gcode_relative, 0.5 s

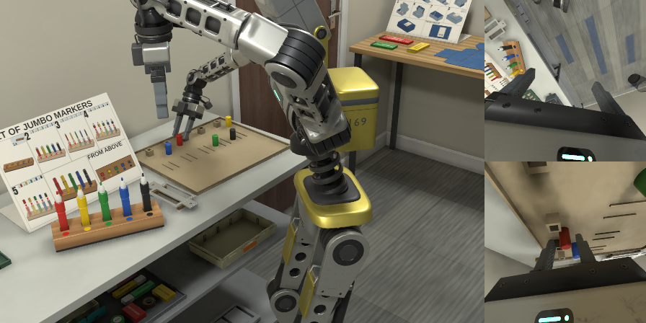R 360 -590 43, 38 37 -85, -71 71 0, 40. L 390 259 517, 0 0 -100, 0 100 0, 110. Base. Camera 361 1324 935, -10 -88 -47, -99 14 -4

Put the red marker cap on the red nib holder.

T1 G91 G1 X3.7 Y3.5 Z-7.8 A0.1 B0.2 C0.0 S39.8
